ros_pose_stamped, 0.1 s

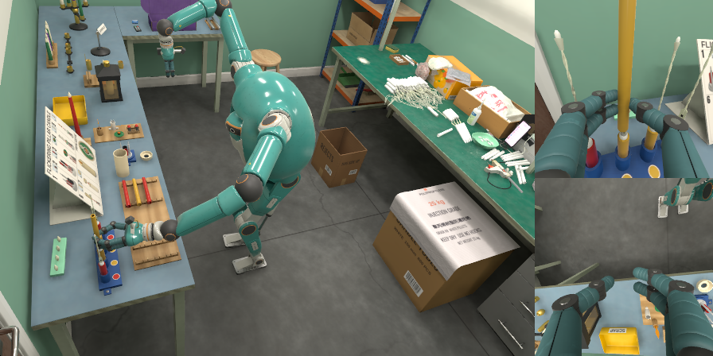R 359 -429 285, -8 -12 -99, 6 99 -12, 26, tips 0 -22 145, 12 21 146, -12 21 146. L 726 443 179, 97 -21 -14, -22 -98 -2, 10, tips 0 14 145, 12 -13 146, -12 -13 146. Base. Camera 605 1335 1260, -33 -66 -67, -94 32 14
right_pose: {position: {x: 0.3589, y: -0.4286, z: 0.2850}, orientation: {x: -0.032, y: -0.997, z: 0.061, w: 0.039}}
right_gripper: {position: 0.0256}
right_thumb: {thumb_x: 0.0000, thumb_y: -0.0220, thumb_z: 0.1453}
right_index: {index_x: 0.0115, index_y: 0.0207, index_z: 0.1463}
right_middle: {middle_x: -0.0115, middle_y: 0.0207, middle_z: 0.1463}
left_pose: {position: {x: 0.7255, y: 0.4428, z: 0.1789}, orientation: {x: 0.749, y: -0.090, z: 0.653, w: 0.063}}
left_gripper: {position: 0.0101}
left_thumb: {thumb_x: 0.0000, thumb_y: 0.0138, thumb_z: 0.1448}
left_index: {index_x: 0.0115, index_y: -0.0134, index_z: 0.1463}
left_middle: {middle_x: -0.0115, middle_y: -0.0133, middle_z: 0.1462}
base: {forward: 0.0000, left: 0.0000, turn_left: 0.000}

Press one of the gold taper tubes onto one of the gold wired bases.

right_pose: {position: {x: 0.3589, y: -0.4288, z: 0.2850}, orientation: {x: -0.032, y: -0.997, z: 0.061, w: 0.039}}
right_gripper: {position: 0.0259}
right_thumb: {thumb_x: 0.0000, thumb_y: -0.0225, thumb_z: 0.1451}
right_index: {index_x: 0.0115, index_y: 0.0210, index_z: 0.1463}
right_middle: {middle_x: -0.0115, middle_y: 0.0210, middle_z: 0.1463}
left_pose: {position: {x: 0.7259, y: 0.4425, z: 0.1774}, orientation: {x: 0.750, y: -0.089, z: 0.652, w: 0.065}}
left_gripper: {position: 0.0000}
left_thumb: {thumb_x: 0.0000, thumb_y: -0.0104, thumb_z: 0.1320}
left_index: {index_x: 0.0115, index_y: 0.0066, index_z: 0.1373}
left_middle: {middle_x: -0.0115, middle_y: 0.0075, middle_z: 0.1364}
base: {forward: 0.0001, left: 0.0000, turn_left: 0.000}
